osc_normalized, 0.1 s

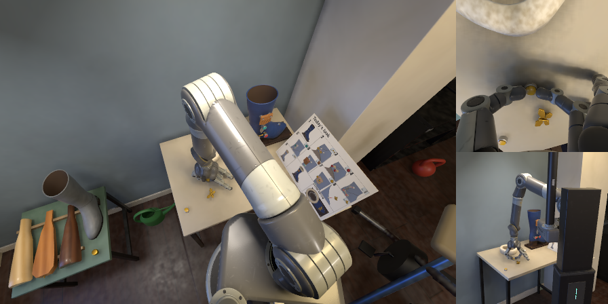R 428 301 11, -1 0 -100, -7 -100 0, 17, tips 0 -23 158, 30 115 164, 0 17 160, -30 118 163. Base. Head 5 59. Camera 8 163 1006, 51 4 -86, 9 -100 0

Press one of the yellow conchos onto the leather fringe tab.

[0.000, 0.000, 0.000, 0.000, 0.000, 0.000, 0.97, 0.000, 0.008, -0.005, 0.000, -0.015, 0.007, 0.000, -0.006, 0.001, 0.000, 0.011, -0.011, 0.000, 0.000, 0.000, 0.000, 0.000]
